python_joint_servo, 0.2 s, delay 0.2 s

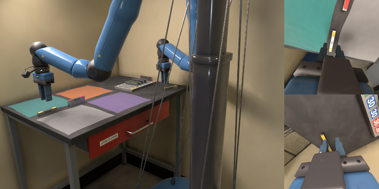R joints 20 -15 126 -3 -112 -82, 313 -312 850, -3 -5 -100, 87 -49 0, 26. L joints 16 21 89 0 -110 -103, 538 346 877, 0 0 -100, -100 -5 0, 30. Torso joints 688. Base. Camera -507 885 1210, 62 -73 -29, -77 -64 -3
right.servo_j([0.342, -0.254, 2.199, -0.061, -1.951, -1.425])
right.gripper.move(0.026)
left.servo_j([0.279, 0.368, 1.550, 0.005, -1.918, -1.803])
left.gripper.move(0.030)
torso.move(0.688)
base.move(0.000, 0.000, 0.000)

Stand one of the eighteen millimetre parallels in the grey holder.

right.servo_j([0.420, -0.335, 2.234, -0.073, -1.895, -1.656])
